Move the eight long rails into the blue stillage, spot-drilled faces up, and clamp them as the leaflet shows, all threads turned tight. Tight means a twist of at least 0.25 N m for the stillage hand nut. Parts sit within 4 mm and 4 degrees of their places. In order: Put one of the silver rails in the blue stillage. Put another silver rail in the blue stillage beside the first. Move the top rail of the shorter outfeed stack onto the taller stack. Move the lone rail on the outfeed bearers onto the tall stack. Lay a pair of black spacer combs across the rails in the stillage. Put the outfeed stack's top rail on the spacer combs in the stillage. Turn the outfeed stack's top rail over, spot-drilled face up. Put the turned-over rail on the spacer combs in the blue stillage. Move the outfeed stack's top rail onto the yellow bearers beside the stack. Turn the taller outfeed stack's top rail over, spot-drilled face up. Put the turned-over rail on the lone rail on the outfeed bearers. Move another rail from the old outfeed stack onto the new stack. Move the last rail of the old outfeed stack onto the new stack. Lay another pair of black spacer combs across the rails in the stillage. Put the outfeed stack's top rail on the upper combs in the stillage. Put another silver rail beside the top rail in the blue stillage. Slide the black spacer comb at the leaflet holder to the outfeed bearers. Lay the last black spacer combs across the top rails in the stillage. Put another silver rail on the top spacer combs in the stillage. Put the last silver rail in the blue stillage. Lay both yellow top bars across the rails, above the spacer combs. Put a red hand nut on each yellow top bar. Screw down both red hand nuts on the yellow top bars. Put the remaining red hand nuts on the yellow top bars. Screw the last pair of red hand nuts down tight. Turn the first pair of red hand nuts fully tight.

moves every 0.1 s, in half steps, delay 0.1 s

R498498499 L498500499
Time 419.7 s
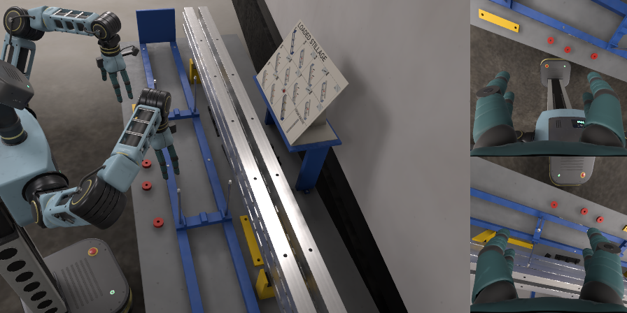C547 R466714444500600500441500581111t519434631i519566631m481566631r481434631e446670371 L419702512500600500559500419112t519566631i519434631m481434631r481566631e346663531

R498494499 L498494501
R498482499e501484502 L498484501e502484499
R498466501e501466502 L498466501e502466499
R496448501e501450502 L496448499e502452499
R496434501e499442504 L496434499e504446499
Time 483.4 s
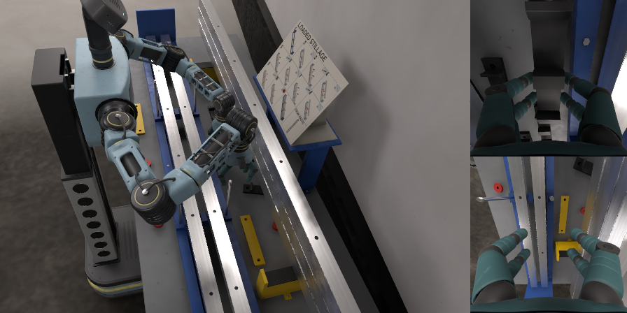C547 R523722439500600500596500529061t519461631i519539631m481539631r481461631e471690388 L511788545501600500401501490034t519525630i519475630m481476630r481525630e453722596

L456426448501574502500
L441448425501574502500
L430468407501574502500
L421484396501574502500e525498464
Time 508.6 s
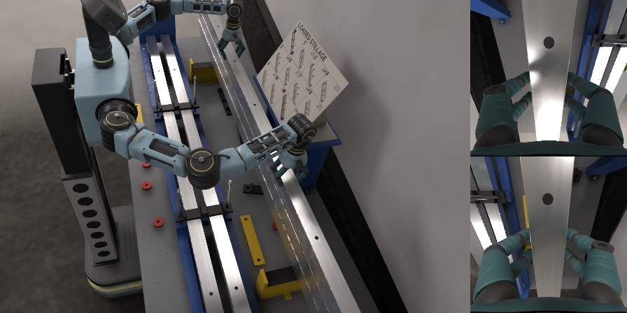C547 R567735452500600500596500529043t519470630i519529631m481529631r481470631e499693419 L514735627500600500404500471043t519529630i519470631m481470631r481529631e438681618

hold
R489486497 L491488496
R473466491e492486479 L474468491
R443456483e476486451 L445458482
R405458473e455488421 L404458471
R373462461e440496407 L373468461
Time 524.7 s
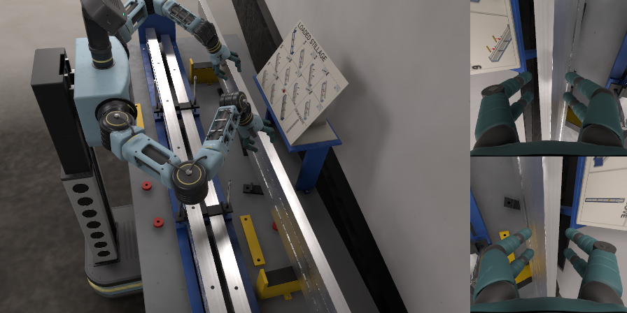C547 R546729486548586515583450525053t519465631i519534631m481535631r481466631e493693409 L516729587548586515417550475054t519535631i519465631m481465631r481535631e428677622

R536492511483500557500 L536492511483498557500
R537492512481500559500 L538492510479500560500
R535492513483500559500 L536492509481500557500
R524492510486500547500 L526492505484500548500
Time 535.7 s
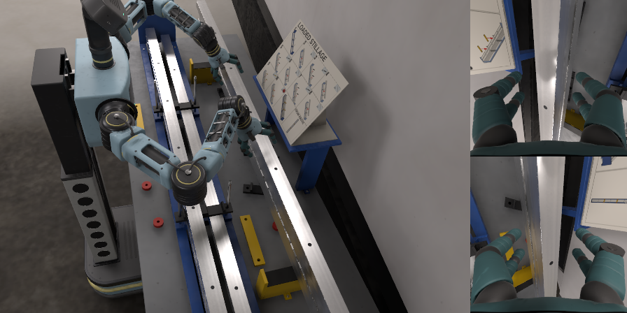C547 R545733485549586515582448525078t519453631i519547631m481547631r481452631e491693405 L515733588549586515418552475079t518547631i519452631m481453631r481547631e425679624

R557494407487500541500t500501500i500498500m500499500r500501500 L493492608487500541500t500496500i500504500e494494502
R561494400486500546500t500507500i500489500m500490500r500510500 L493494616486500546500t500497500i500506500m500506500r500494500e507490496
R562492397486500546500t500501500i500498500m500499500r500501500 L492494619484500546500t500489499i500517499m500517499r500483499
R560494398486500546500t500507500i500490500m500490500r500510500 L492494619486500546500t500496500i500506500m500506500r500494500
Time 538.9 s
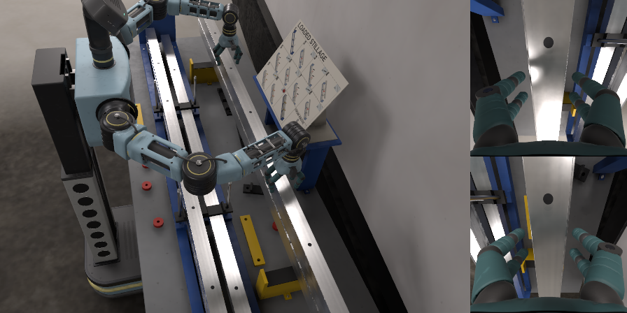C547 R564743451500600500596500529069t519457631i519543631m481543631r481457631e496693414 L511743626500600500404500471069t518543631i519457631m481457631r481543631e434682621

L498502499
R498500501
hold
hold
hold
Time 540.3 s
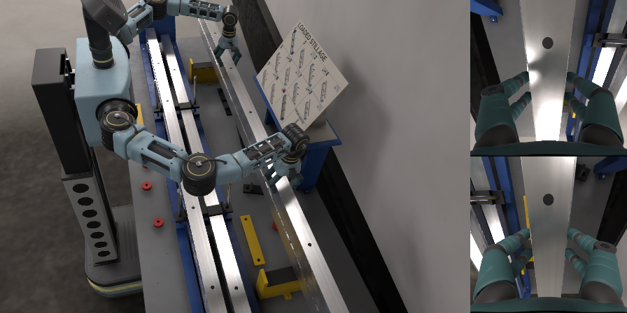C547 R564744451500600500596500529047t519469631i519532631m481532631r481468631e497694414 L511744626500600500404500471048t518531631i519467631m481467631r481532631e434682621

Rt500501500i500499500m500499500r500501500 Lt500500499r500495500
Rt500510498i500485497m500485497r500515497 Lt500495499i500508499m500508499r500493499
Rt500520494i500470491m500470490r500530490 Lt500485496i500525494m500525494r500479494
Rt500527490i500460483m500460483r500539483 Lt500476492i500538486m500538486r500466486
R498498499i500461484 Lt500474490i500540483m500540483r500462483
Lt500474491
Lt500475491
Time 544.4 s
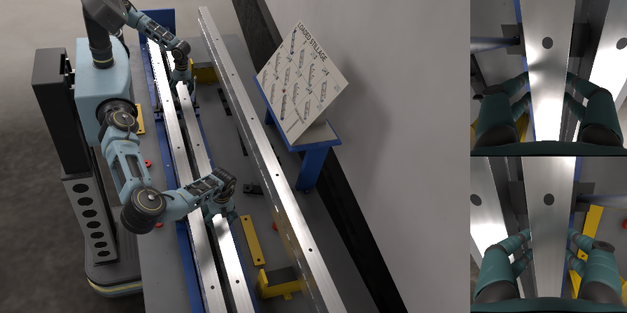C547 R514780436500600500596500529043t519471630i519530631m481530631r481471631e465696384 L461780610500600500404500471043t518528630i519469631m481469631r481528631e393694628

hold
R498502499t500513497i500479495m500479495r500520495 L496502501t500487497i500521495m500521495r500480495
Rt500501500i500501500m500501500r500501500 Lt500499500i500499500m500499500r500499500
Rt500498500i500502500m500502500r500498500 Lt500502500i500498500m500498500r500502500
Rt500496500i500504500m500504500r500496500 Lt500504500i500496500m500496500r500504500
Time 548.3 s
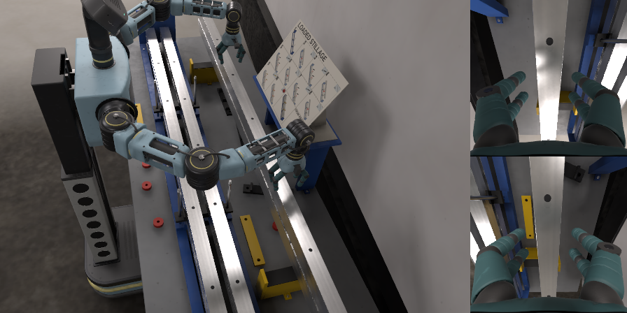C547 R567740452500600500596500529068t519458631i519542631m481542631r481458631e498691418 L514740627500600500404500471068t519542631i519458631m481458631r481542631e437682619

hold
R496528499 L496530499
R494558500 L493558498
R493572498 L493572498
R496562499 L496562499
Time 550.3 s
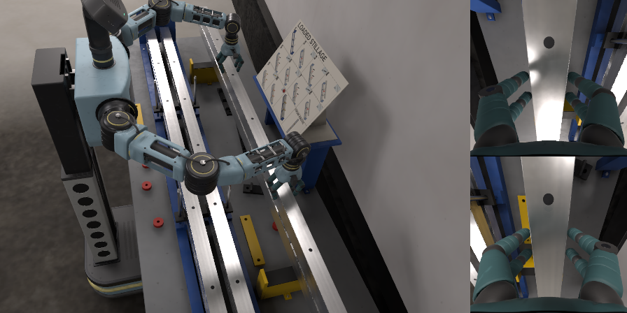C547 R567753452500600500596500529051t519467631i519534631m481535631r481466631e498696417 L514753627500600500404500471053t519533631i519464631m481466631r481535631e438687619

Rt500505500i500495500m500495500r500505500 Lt500495500i500505500m500505500r500495500
Rt500500499i500499500m500495500r500505500 Lt500500499i500505500m500501500r500495500
Rt500505499i500493499m500493499r500507499 Lt500499500i500502500m500502500r500498500
Rt500515496i500477494m500478494r500522494 Lt500489497i500516496m500517496r500484496
Rt500525492i500464486m500465486r500535486 Lt500478494i500530490m500531490r500470490
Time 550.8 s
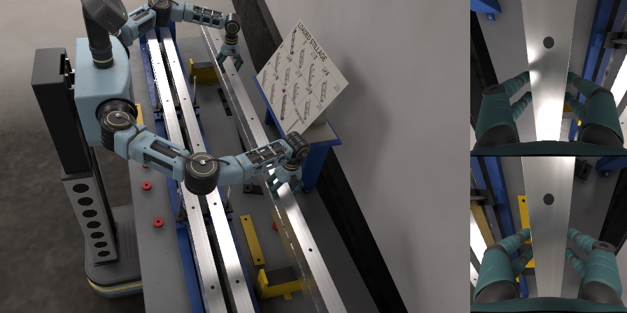C547 R567753452500600500596500529044t519470631i519531631m481531631r481470631e498696417 L514753627500600500404500471045t519530631i519469631m481469631r481530631e438687619

Rt500527490i500461483m500461483r500539483 Lt500473490i500539483m500540483r500461483
Rt500526491m500462484 Lt500474491i500538484
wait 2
R489486497 L489486497
R475466493 L477466492e486480508
R448456486 L450456485
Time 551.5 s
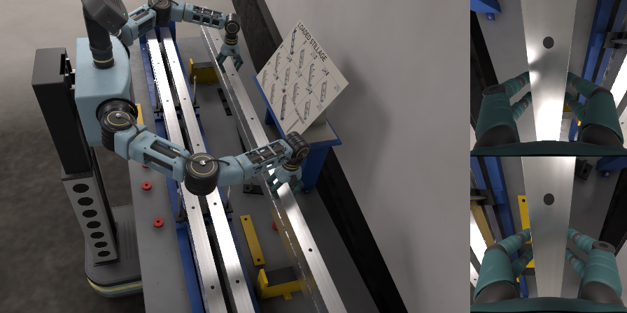C547 R566753452500600500596500529043t519471630i519530631m481530631r481471631e497696415 L513753626500600500404500471044t519529630i519470631m481470631r481529631e436686620

R414456474 L414456474
R391472466e443490416 L391472466
R388502465e441498423 L388504465
R416542474e459506451 L415542472
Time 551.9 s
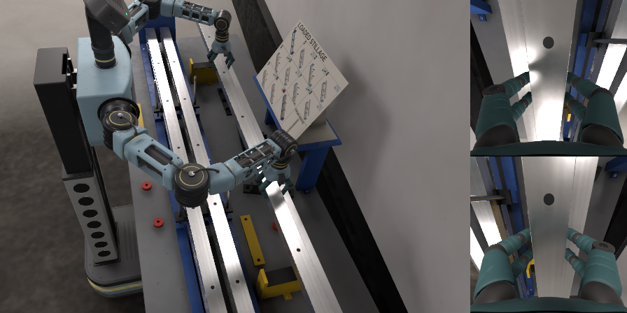C547 R551749447501600500596499529043t519471630i519530631m481530631r481471631e488694402 L499749622501600501404501471043t519529630i519470631m481470631r481529631e421684626

R454582486e479518479 L452582484
R484606494e496528499 L484606494
R498614499e508532512 L498614499
R498592499e511528516 L498592501
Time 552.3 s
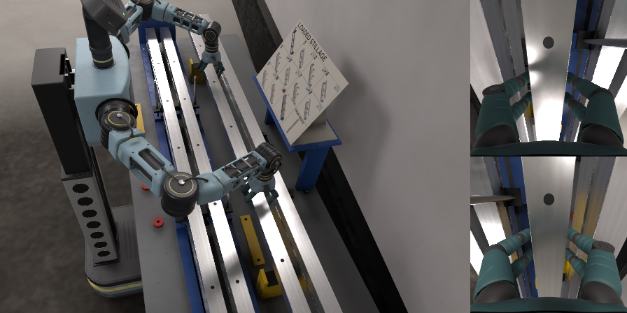C547 R547765446500600500596500529043t519471630i519530631m481530631r481471631e485698399 L494766620500600500404500471043t519529630i519470631m481470631r481529631e419689627

R493554498e507516510 L493554498
R491520498 L491520498
hold
hold
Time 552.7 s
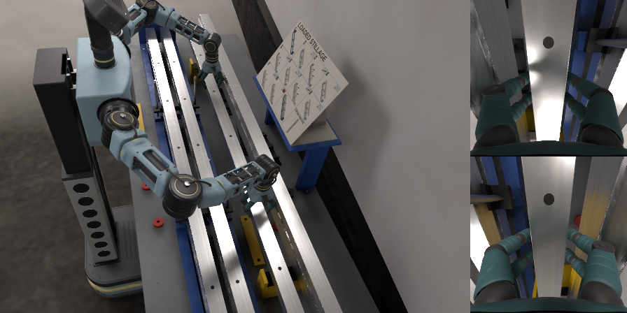C547 R546774446500600500596500529043t519471630i519530631m481530631r481471631e486700400 L493774620500600500404500471043t519529630i519470631m481470631r481529631e421691626

hold
hold
hold
R498506499 L498506499
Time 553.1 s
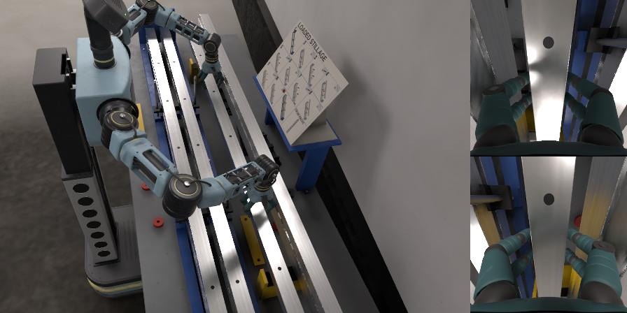C547 R546774446500600500596500529043t519471630i519530631m481530631r481471631e486700400 L493774620500600500404500471043t519529630i519470631m481470631r481529631e421691626

R498520499 L498520499
R498528499 L498526499
R498524501 L498522499
hold
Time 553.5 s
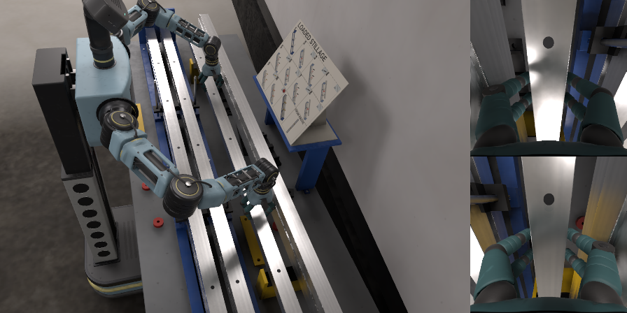C547 R547779446500600500596500529043t519471630i519530631m481530631r481471631e487702401 L494779620500600500404500471043t519529630i519470631m481470631r481529631e423693626

R496500499 L496500499
hold
hold
R498502499t500519495i500470490m500470490r500529490 L498500499t500480495i500530490m500530490r500471490
Rt500507499i500489498m500489498r500510498 Lt500493499i500511498m500511498r500490498
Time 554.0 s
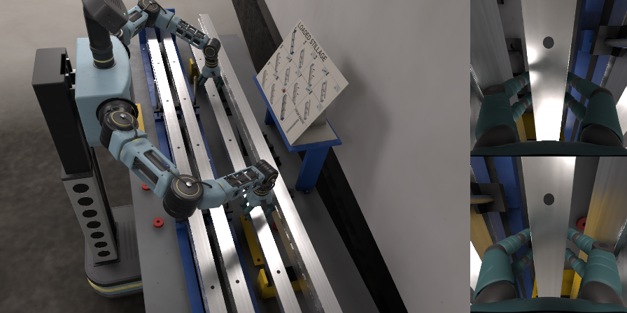C547 R546780446500600500596500529043t519471630i519530631m481530631r481471631e487703402 L493780620500600500404500471044t519529630i519470631m481470631r481529631e423693626

Rt500499500i500501500m500501500r500499500 Lt500501500i500499500m500499500r500501500
Rt500497500i500503500m500503500r500497500 Lt500503500i500497500m500497500r500503500
Rt500495500i500504500m500504500r500495500 Lt500505500i500496500m500496500r500505500
Rt500488500i500511500m500511500r500488500 Lt500512500i500489500m500489500r500512500
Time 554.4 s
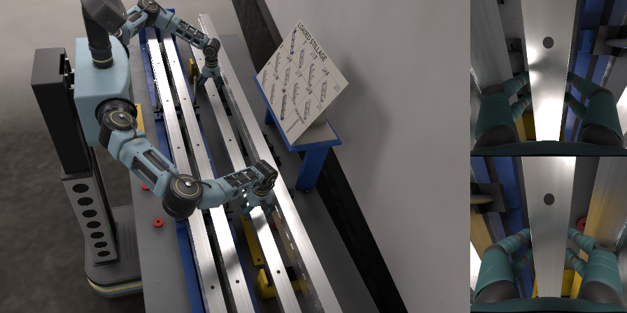C547 R546780446500600500596500529049t519468630i519533631m481533631r481468631e487703402 L493780620500600500404500471049t519532630i519467631m481467631r481532631e423693625

Rt500490500i500512499m500512499r500490500 Lt500510500i500488499m500488499r500510500
R500498500t500494500i500511499m500511499 Lt500506500i500488499m500489499
Ri500509499m500509499 Li500491499m500491499
R502496501
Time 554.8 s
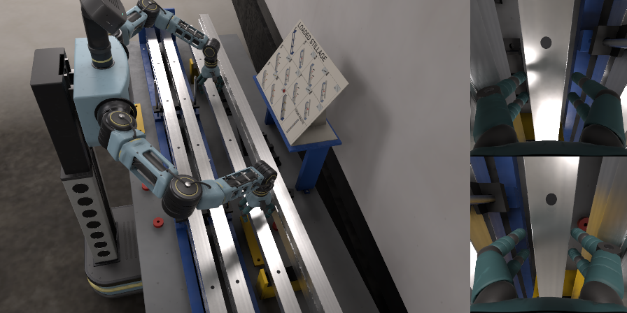C547 R546780445500600500596500529068t519458631i519543631m481543631r481459631e487703402 L493780620500600500404500471069t519542631i519457631m481457631r481541631e423694625

R502492501 L502494501
R502472501 L502474501i500497499m500497499
R502448501i500502499m500502499 L504448501
R502424501i500501500m500501500e498488494 L502422501i500498499m500499499e487472504
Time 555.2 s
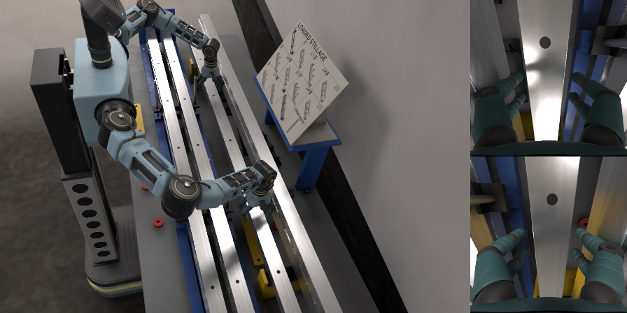C547 R546778446501600500596499529072t519458631i519547631m481546631r481458631e486702401 L493778620501600501404501471072t519542631i519454631m481454631r481542631e422693626

R502408499i500499500m500499500e498472492 L502406499i500501500e484468502
R511396503i500497500m500498500e506468500 L511396503i500502500m500501500e496464501
R527394507i500497500m500497500 L527396507i500503500m500502500
R552410516i500496500m500497500 L554410516i500503501m500503501
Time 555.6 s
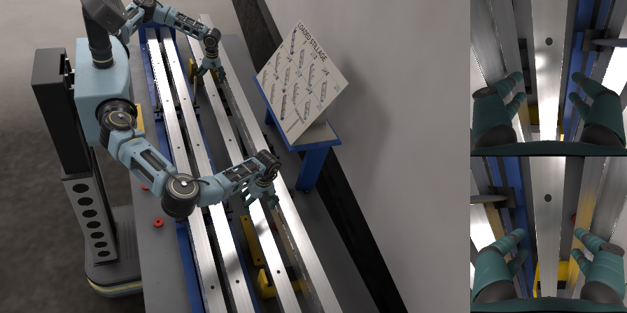C547 R547763446501600500596499529071t519458631i519545631m481545631r481458631e487697401 L494764621501600500404501471071t519542631i519455630m481454630r481542631e421687626

R575426524m500497500 L577426522i500503501m500503501
R592446530 L593446528
R592460530 L594460530
R567474523 L568474520
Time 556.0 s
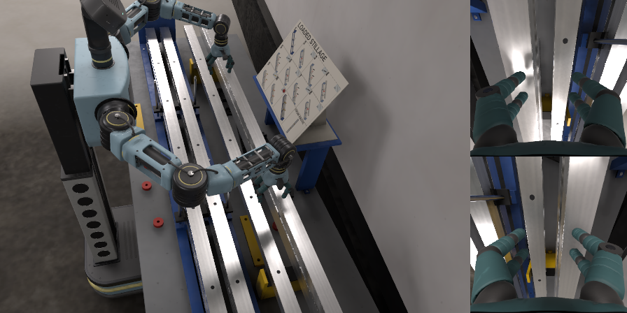C547 R560752450499600500596500529068t519458631i519542631m481543631r481458631e495695412 L507752625500600500404500471068t519542631i519458631m481457631r481542631e433685621

R537484512 L538484510
hold
L500496500
hold
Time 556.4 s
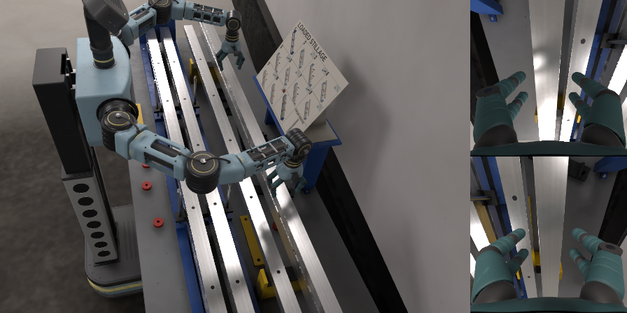C547 R567749452500600500596500529068t519458631i519542631m481542631r481458631e498695417 L514749627500600500404500471068t519542631i519458631m481457631r481542631e438685619

hold
hold
hold
R486504537 L508504462
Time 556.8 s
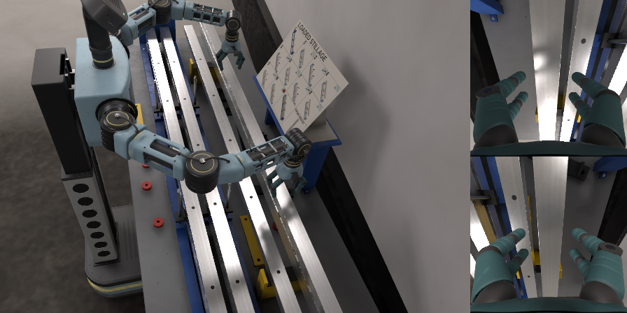C547 R567749452500600500596500529068t519458631i519542631m481542631r481458631e498695417 L514750627500600500404500471068t519542631i519458631m481457631r481542631e438685619

R475510574 L519510426
R465516603e515504537 L528514394e537496475
R463516612 L532516387
R462516615 L533516383
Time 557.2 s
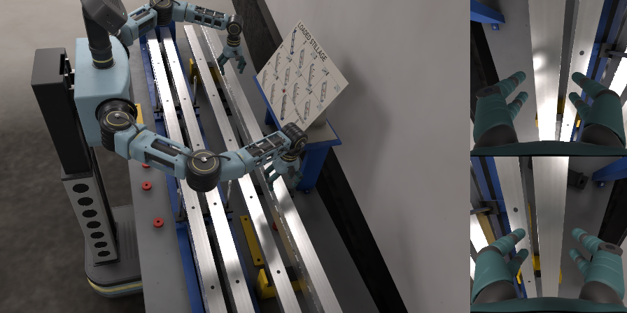C547 R564751464500600500596500529068t519458631i519542631m481542631r481458631e500695422 L518751615500600501404500471068t519542631i519458631m481457631r481542631e442684616

R461516613 L531518383
R462522608 L531522387
R466526599 L528526401
R474536570 L518536431e536514467
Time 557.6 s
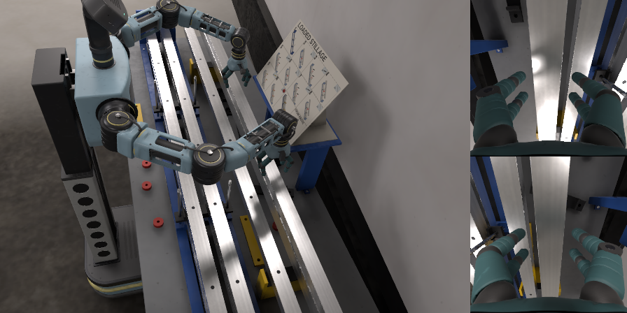C547 R558754482500600499596500529068t519458631i519542631m481542631r481458631e502698430 L523755596500600501404500471068t519542631i519458631m481457631r481542631e450686610

R486542537 L508542462e526512476
R493534512 L500534485e513512488
L498520494
R496506499
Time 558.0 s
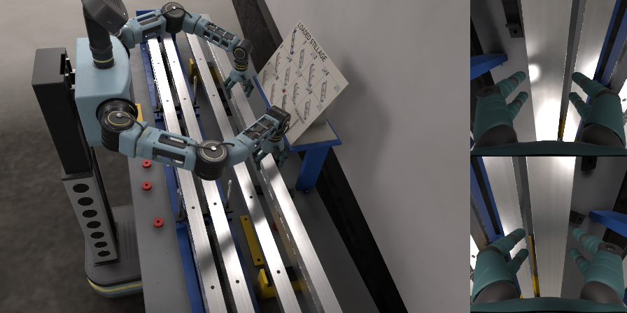C547 R556761489500600500596500529068t519458631i519542631m481542631r481458631e503700433 L525761590500600501404500471068t519542631i519458631m481457631r481542631e453688607

hold
hold
hold
Rt500506500i500494500m500494500r500505500 Lt500494501i500504500m500505500r500495501
Lr500495501
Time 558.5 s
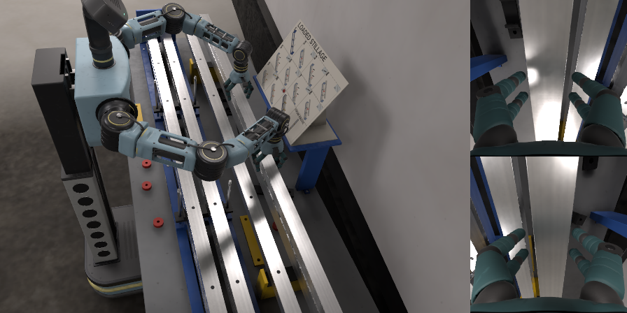C547 R556761489500600500596500529067t519458631i519542631m481542631r481458631e503700433 L525762590500600500404500471068t519542631i519458631m481458631r481542631e453688607

Rt500506500i500494500m500494500r500505500 Lt500495500i500504500m500505500r500495500
Rt500505500i500495500m500495500r500505500 Lt500495500i500505500m500505500r500495500
Rt500505500i500495500m500495500r500505500 Lt500495500i500505500m500505500r500496500
Rt500505500i500500501m500500501r500505500 Lt500495500i500505500m500505500r500495500
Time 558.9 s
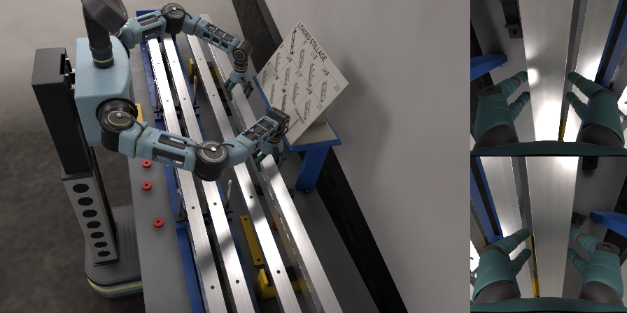C547 R556761489500600500596500529053t519466631i519536631m481536631r481464631e503700433 L525762590500600500404500471055t519534631i519463631m481464631r481536631e453688607

Rt500505500r500505500 Lt500495500i500505500m500505500r500495500
Rt500505500i500501500r500505500 Lt500495500i500500499m500500499r500495500
Rt500504500r500505500 L496498499t500495500m500499500r500495500
Rt500504500r500505500 Lt500500499r500494500
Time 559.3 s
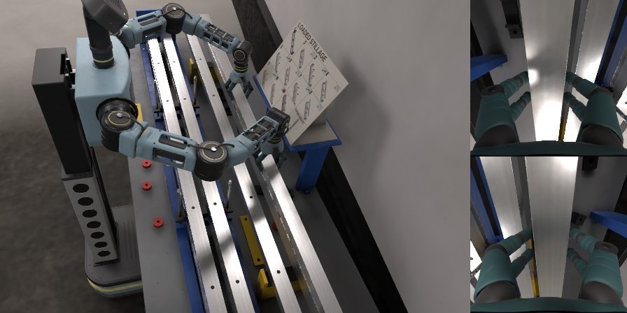C547 R556761489500600500596500529048t519472631i519537631m481537632r481470631e503700433 L525762590500600500404500471048t519529631i519465631m481465631r481531632e453688607

Rt500499500r500505500 Lt500501500r500494500
Rr500505500 Lt500499500m500501500r500498500
Rt500505499i500492499m500492499r500507499 Lt500488497i500516498m500517497r500484495
Rt500516496i500476496m500477495r500522493 Lt500479493i500531492m500531491r500470488
Rt500524492i500463489m500463488r500534485 Lt500474490i500540486m500540485r500461481
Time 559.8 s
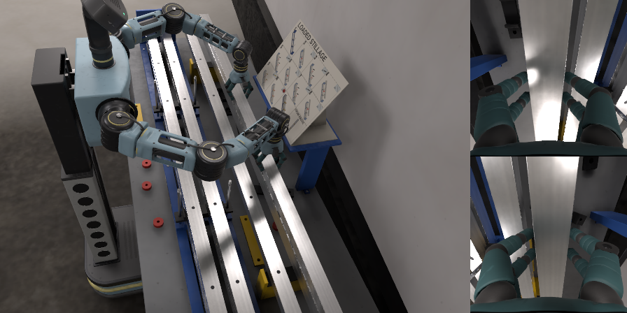C547 R555761489500600500596500529046t519473631i519536631m481536631r481473631e503700433 L525762590500600500404500471045t519527631i519466631m481466631r481527631e453688607

Rt500525490i500460486m500460485r500538481
Ri500461486r500537482
Rm500461486
R498492499502500493500 L498492501502500493500
R499482498507500479500 L498482501507500479500
R500478500511500464500e490488449 L500476500511500466500
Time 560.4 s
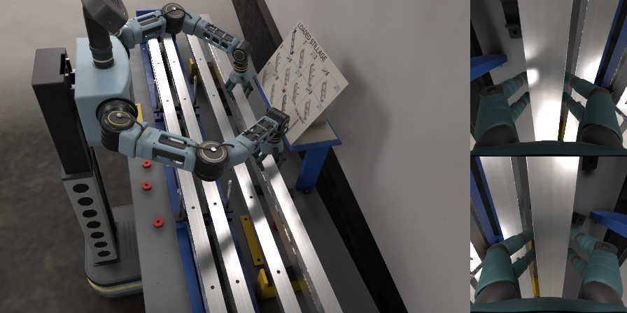C547 R556761489502600501596498529043t519475630i519534631m481534631r481475631e502700431 L525762590502600501404502471044t519526630i519466631m481466631r481526631e451687609

R504476501514500453500 L502476501514500454500
R504478501516500448500 L502476501514500448500
R506480500518500447500 L505480503516500446500
R502486499518500447500 L501486502516500446500
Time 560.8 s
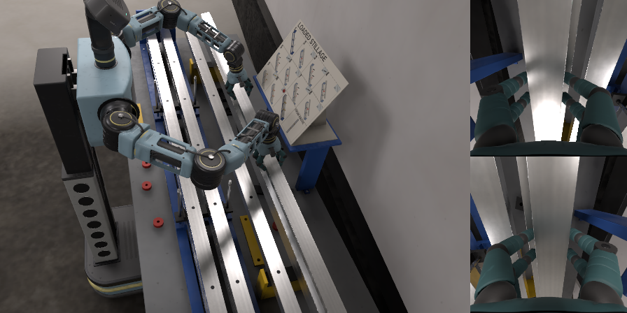C547 R558760490526596507592473528043t519475630i519534631m481534631r481475631e499700421 L527760590526596509408527472043t519526630i519466631m481466631r481526631e443685615

R495496497518500447500 L494496500516500446500
R486502494516500448500 L484504496516500448500e461514525
R479502491516500448500 L477502494516500448500e463518523
R476502490515500450500 L475502493515500450500
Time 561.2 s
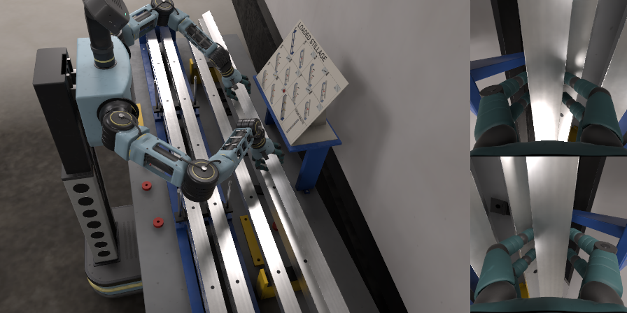C547 R558760490553583516579444524043t519475630i519534631m481534631r481475631e494702412 L528760591553583517421556476043t519526630i519466631m481466631r481526631e437687620

R479504491515500456500 L477506494512500455500
R484504494511500466500 L482506495509500466500
R488504495509500479500 L486504496507500479500
hold
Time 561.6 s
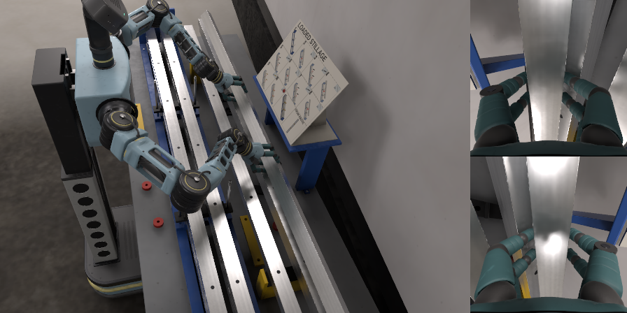C547 R556760489571567522564425520043t519475630i519534631m481534631r481475631e490706407 L526760590571566522436575481043t519526630i519466631m481466631r481526631e432692622

R495500497 L493502498501500496500
hold
hold
hold
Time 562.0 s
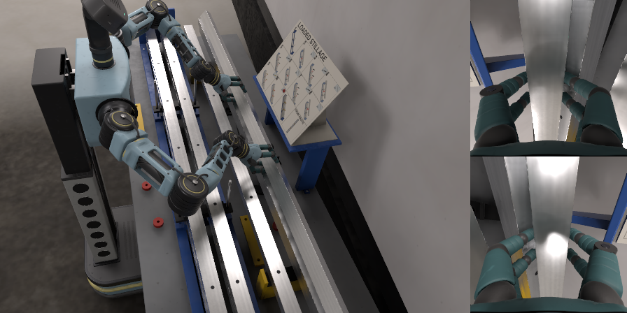C547 R555760489573564523561423519044t519475630i519535631m481535631r481475631e490706407 L525760590574564523439577481044t519526630i519465631m481465631r481526631e432692622

hold
Rt500512497i500479496m500479496r500520494 Lt500487496i500521495m500521495r500480493
Rt500499500i500499500m500499500r500499500 Lt500501500i500501500m500501500r500501500
Rt500498500i500502500m500502500r500498500 Lt500502500i500498500m500498500r500502500
Rt500498500i500502500m500502500r500498500 Lt500502500i500498500m500498500r500503500
Rr500499500
Lt500501500r500501500
R496498499 L495500497i500501500m500501500
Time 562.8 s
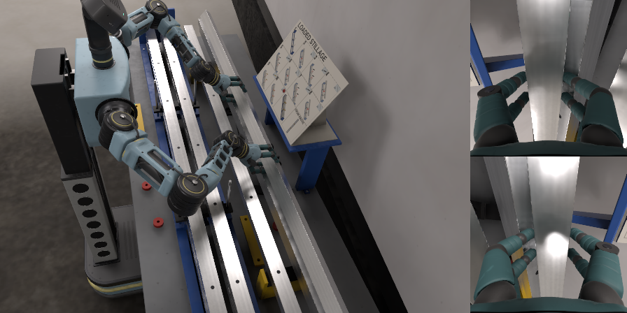C547 R555760489573564523562424519049t519472630i519538631m481538631r481472631e490706407 L525761590573564523439577481050t519528630i519462631m481462631r481529631e432692622

R491498498 L491498496
R486498496 L486498496i500502500m500502500
R484498494 L484498494
R482498495m500499500 L482498495i500503500m500503500
R482498495 L482498495
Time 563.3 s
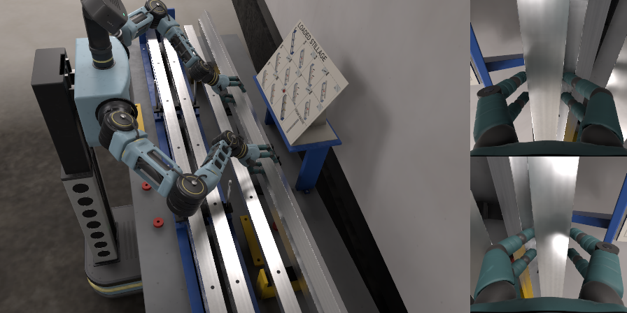C547 R553760488573564523562424519049t519472630i519538631m481538631r481472631e489706405 L523760589573564523439577481051t519529630i519462631m481462631r481529631e431692623

R484498494 L484498494m500503500
R484496494i500498500 L484498496
R479484493497500505500i500495500m500496500e498486494 L479484493498500507500
R468462490493500519500t500497500m500495500r500496500e502466493 L468462490495500520500i500503500m500502500
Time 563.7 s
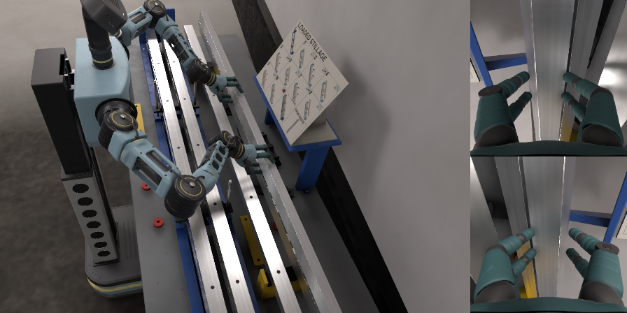C547 R551760487573564522562424519049t519472630i519537631m481537631r481471631e488706404 L520760588573564523439577481049t519529630i519464631m481464631r481530631e429692623

R468438490489502534500 L469438492489500536500t500501500i500504500m500503500r500501500
R475424493484502548500t500497501 L476424494485500550500t500503500i500503500m500503500r500503500
R485430498484500548500t500498501 L486430494484500548500t500503501e510440491
R492454500489498534500 L494452493
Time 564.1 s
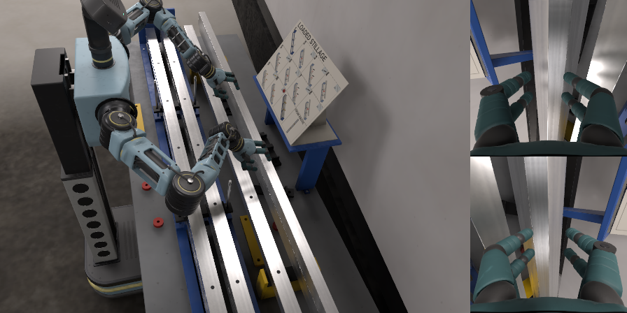C547 R546751486560578517575437522048t519469631i519533631m481533631r481468631e490698405 L516751587559578519425562477048t519531630i519467631m481467631r481531631e427684624

R496476501 L498476494494502516500
hold
hold
hold
